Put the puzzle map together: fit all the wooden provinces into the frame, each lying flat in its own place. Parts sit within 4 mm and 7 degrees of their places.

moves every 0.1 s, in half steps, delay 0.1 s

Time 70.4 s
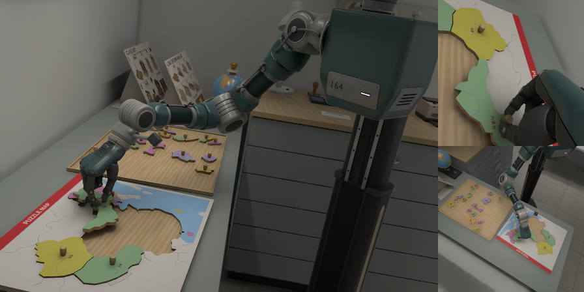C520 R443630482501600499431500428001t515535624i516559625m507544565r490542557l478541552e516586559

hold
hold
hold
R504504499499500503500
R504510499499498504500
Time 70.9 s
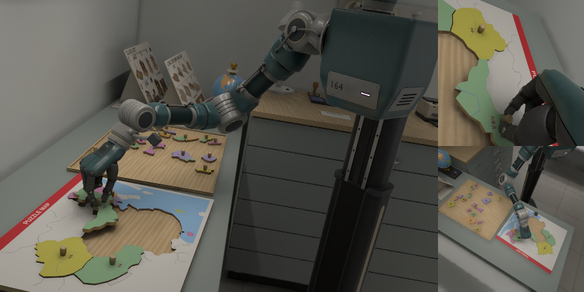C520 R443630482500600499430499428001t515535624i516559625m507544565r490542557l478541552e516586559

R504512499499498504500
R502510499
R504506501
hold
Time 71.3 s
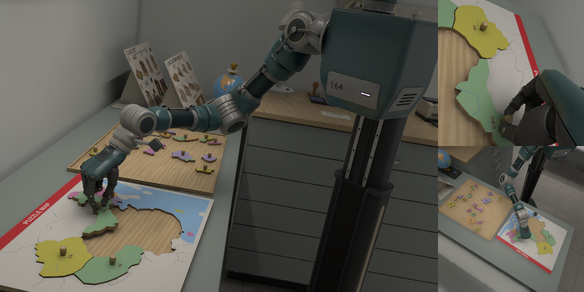C520 R443633482499600499431498427001t515535624i516559625m507544565r490542557l478541552e518587559

R503500501
R498500501
R500502500
R502504499
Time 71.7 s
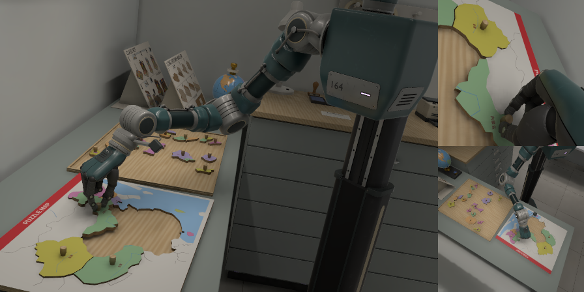C520 R443633482499600498431498428001t515535624i516559625m507544565r490542557l478541552e518587559

R504506499
R502504499t500507498
hold
hold
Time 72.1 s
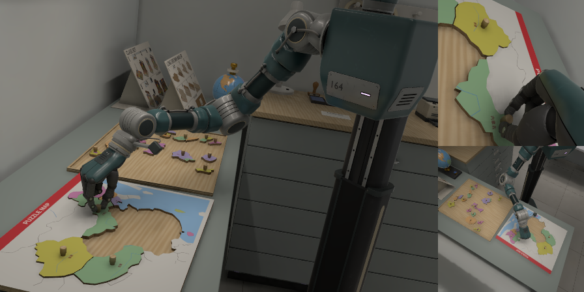C520 R443634482499600498431498428002t515535624i516559625m507544565r490542557l478541552e518587559

Rt500505499i500496499
R502498499t500502500i500499500
Rt500499500i500501500
R502496499t500499500i500501500
R502490499t500498500i500502500
R502478499t500498500i500502500
R504464499t500497500i500502500
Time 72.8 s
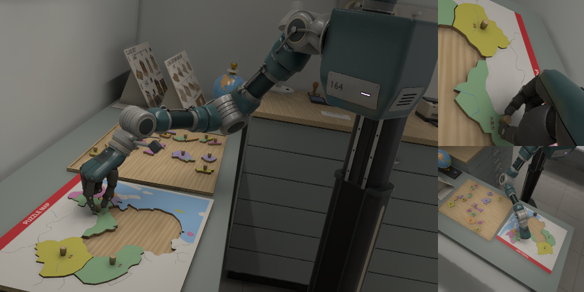C520 R443632482499600498431498427005t515533625i516561625m507544565r490542557l478541552e517587559

R503456503t500497500m500500502r500499502l500500501
R504462513i499502500m500498504r500499504l501498503
R507472529t500498500m500498505l501498505
R512484557500502500500i499502500m500498504l500500504
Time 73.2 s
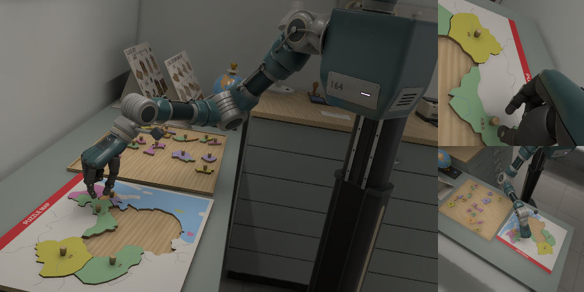C520 R443624485499600498431498428008t515530624i515563625m507543568r490541561l479539555e516584563

R514494584m500500502r500500502l500500502
R517498602m500500502r500500502l500500502e538472574
R518498612502502499500m500500502l501499503e545466576
R518500618r500500502l500500502e547460576
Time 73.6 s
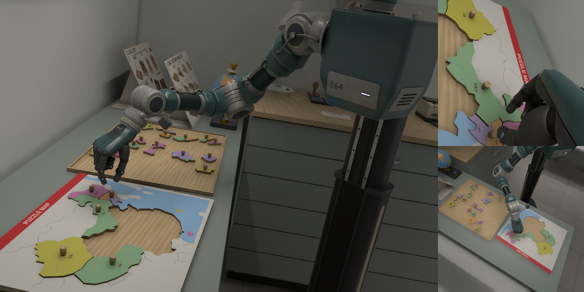C520 R446624506499600499430498429009t515529624i515565625m507542571r490541563l478539558e525578579

R518500618m499501502r500500502l500500501e549460569
R518500618r500500502
R517498616500502500500
R518498618m500501501r500499501
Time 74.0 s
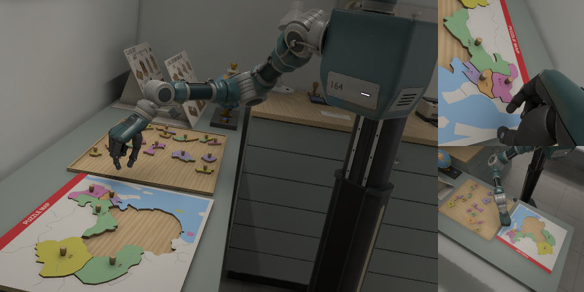C520 R449624532498600499429498429010t515529624i515565625m506543573r490541565l478539559e536570592

R520500617502502499500m500501501
R519500615m500501501
R517500616501502497500
R517500616
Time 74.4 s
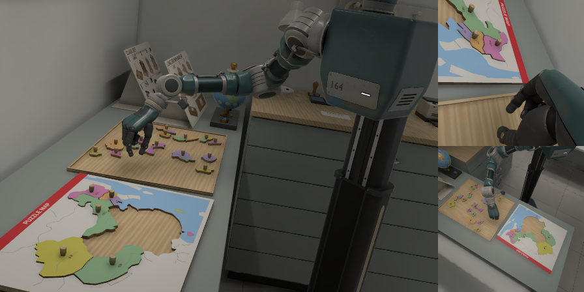C520 R453624557499600499428499430010t515529624i515565625m506543574r490540566l478539559e547565599

R517500616502502499500
R517500616
R519500615502502499500
R517500616
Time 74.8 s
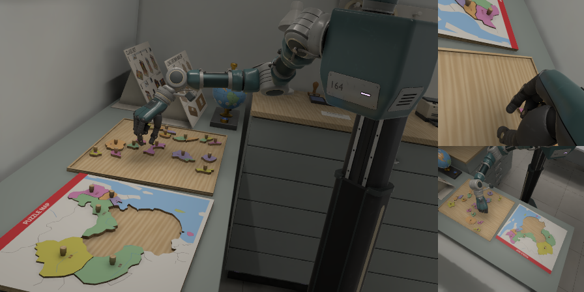C520 R456624583499600500427499431010t515529624i515565625m506543574r490540566l478539559e553563600

R517500614500502500500
R515504600
R514508584502502499500
R509512556
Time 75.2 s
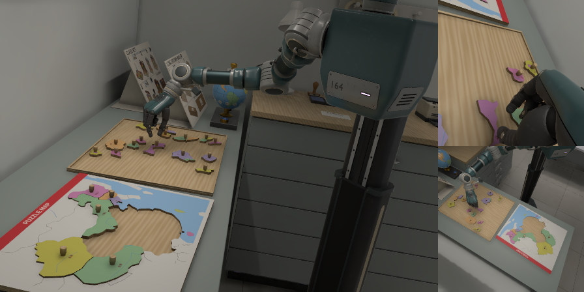C520 R459625606499600500426499432010t515529624i515565625m506543574r490540566l478539559e552562601

R506514532
R502508512
R501502502
hold
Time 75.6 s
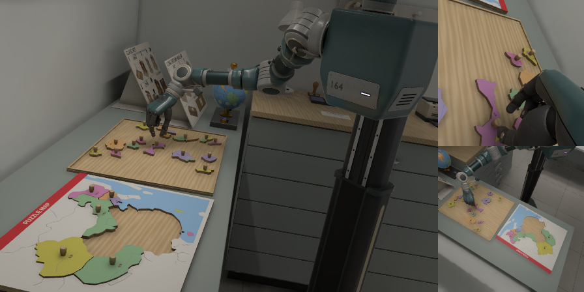C520 R460627611499600500426500433010t515529624i515565625m506543574r490540566l478539559e551562601

hold
hold
hold
R499498496
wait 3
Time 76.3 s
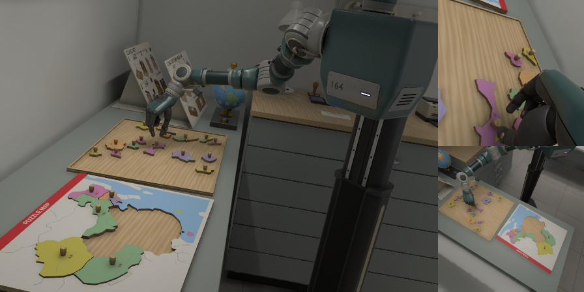C520 R460627610499600500426500433010t515529624i515565625m506543574r490540566l478539559e551562601

R501510496499500498500
R500522494
R501528496
R501528497t500503500i500498500
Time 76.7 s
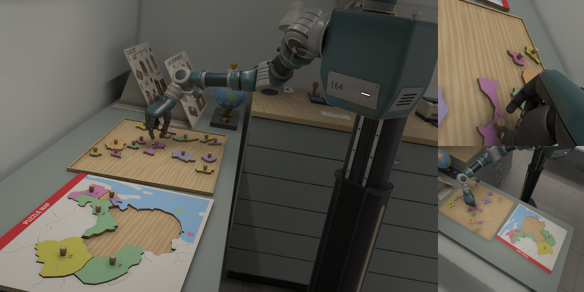C520 R460631610500600500426500433010t515529624i515565625m506543574r490540566l478539559e549564600

R501522497498500501500t500505500i500496500
R501512497t500505500
Rt500505500i500496500
Rt500505500i500496500
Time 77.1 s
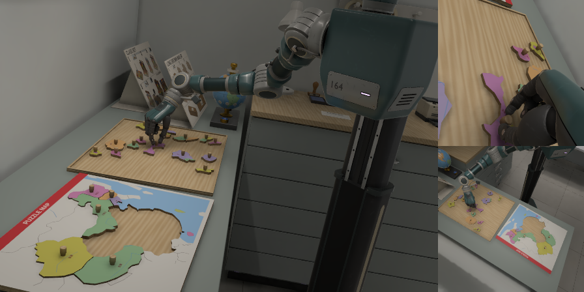C520 R460634610500600499426499433003t515534625i515561625m506544574r490540566l478539559e548565598

Rt500505500i500495500
Rt500502499i500498499
Rt501506498i501494498m500500498r500501499l501500499
Rm500500497r500500497l501500497
Rt501508498i501493498m500500497
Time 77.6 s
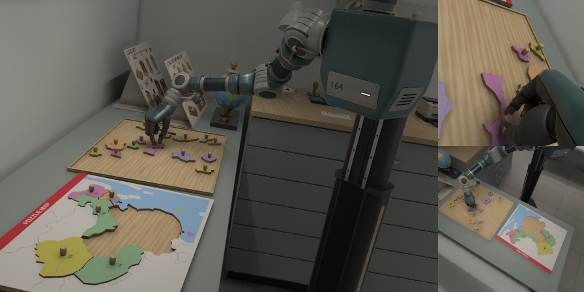C520 R460634610500600499426499433001t515536625i516559625m506544572r490540565l479539558e548565598

Rm500500497r500500497l501500497
Rm500500497r500500497l500500498
Rm500500497l500500498
Rm500500497r500500497l500501498
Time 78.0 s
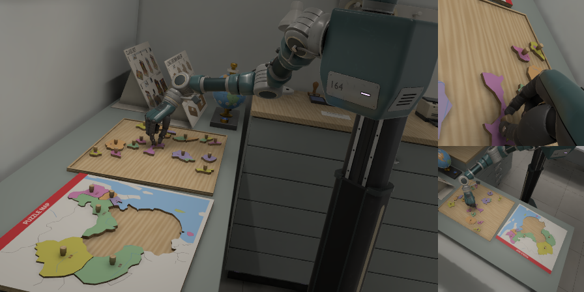C520 R460634610500600499426499433000t515536625i516559625m506544568r491540561l479539555e548565598

Rm500500497
R501490497m500500497r499501498
R501478497l500501499
R501464497
R501456496
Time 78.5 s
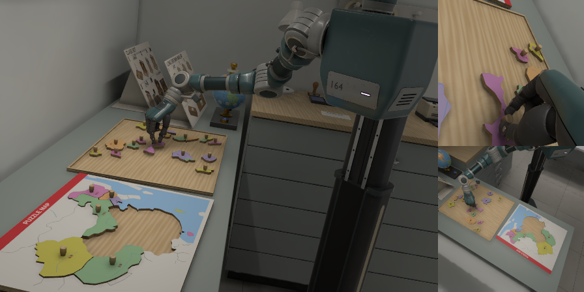C520 R460631610500600499426499433001t515536625i516559625m506544565r490541558l479541553e549564599

R499458484502502499500i501493498m500500499r500501499
R500466466502504499500e514484510
R500480439500506500500
R500494412500510500500
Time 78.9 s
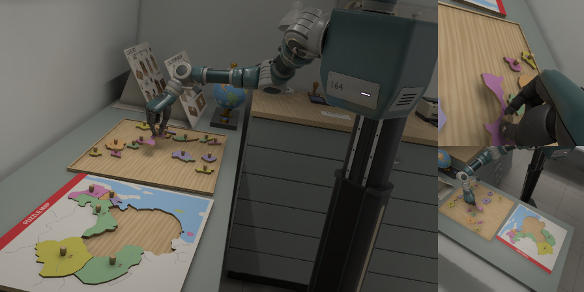C520 R460623605500600500425500434001t515536625i516559625m506544565r490541558l478541553e554561601

R500500391500514500500
R500498379500514500500
R499500375500514500500
R499500375500514500500
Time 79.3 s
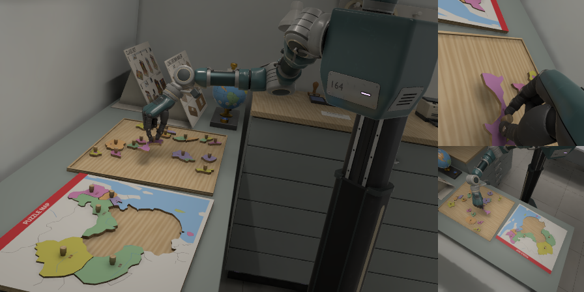C520 R460623582500600500419500441001t515536625i516559625m506544564r490541558l478541553e558563600

R499500375498516501500
R500498374497516499500
R501498376499516498500
R499500377500516500500
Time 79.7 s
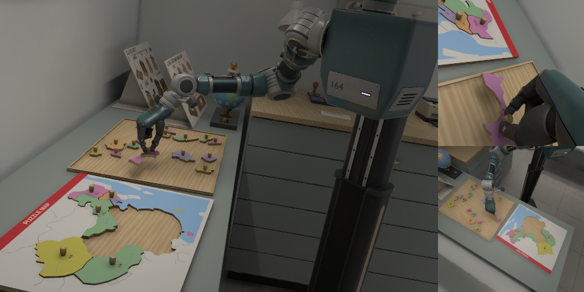C520 R460623555501600499413500451001t515536625i516559625m506544564r490541558l478541553e555569596

R499500375500516500500
R499500375500514500500e464564438
R499500377500514500500
R501500376500516500500
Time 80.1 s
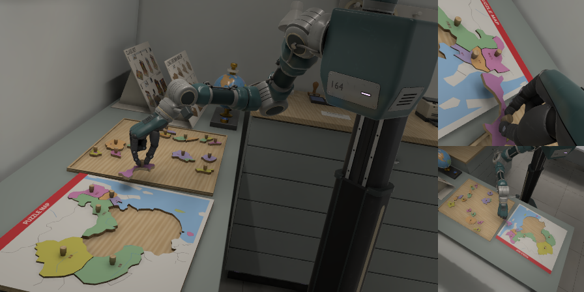C520 R459623528501600499408501461001t515536625i516559625m506544564r490541558l478541553e548582583

R501500376500516500500
R501500376500514500500
R501500376500514500500
R501498376500514500500
